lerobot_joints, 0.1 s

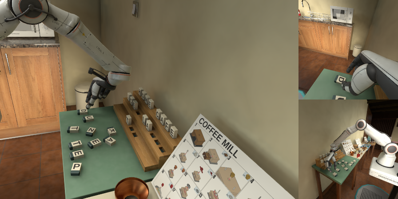R joints -12 51 84 -107 -81 111, 541 287 63, -46 8 -88, 10 99 3, 20, tips 21 37 177, 22 96 179, 9 62 105, -14 57 94, -30 56 85. Torso joints 518. Base. Camera 424 -747 620, 36 81 -46, 93 -36 8
{"j1.pos": -12.4, "j2.pos": 50.8, "j3.pos": 84.0, "j4.pos": -107.1, "j5.pos": -80.7, "j6.pos": 111.0, "grip.pos": 15, "thumb_x.pos": 21.2, "thumb_y.pos": 37.4, "thumb_z.pos": 176.9, "index_x.pos": 21.8, "index_y.pos": 96.3, "index_z.pos": 178.6, "middle_x.pos": 9.0, "middle_y.pos": 61.9, "middle_z.pos": 105.4, "ring_x.pos": -14.0, "ring_y.pos": 57.1, "ring_z.pos": 93.9, "little_x.pos": -30.0, "little_y.pos": 55.8, "little_z.pos": 84.6, "t1.pos": 518.4, "forward.pos": 0.0, "left.pos": 0.0, "turn_left.pos": 0.0}

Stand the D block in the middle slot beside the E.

{"j1.pos": -12.5, "j2.pos": 51.0, "j3.pos": 84.3, "j4.pos": -107.0, "j5.pos": -80.1, "j6.pos": 110.2, "grip.pos": 15, "thumb_x.pos": 21.1, "thumb_y.pos": 37.5, "thumb_z.pos": 176.9, "index_x.pos": 21.5, "index_y.pos": 95.8, "index_z.pos": 178.5, "middle_x.pos": 8.9, "middle_y.pos": 62.0, "middle_z.pos": 105.1, "ring_x.pos": -14.1, "ring_y.pos": 57.1, "ring_z.pos": 93.8, "little_x.pos": -30.4, "little_y.pos": 55.7, "little_z.pos": 84.0, "t1.pos": 518.2, "forward.pos": 0.0, "left.pos": 0.0, "turn_left.pos": 0.0}
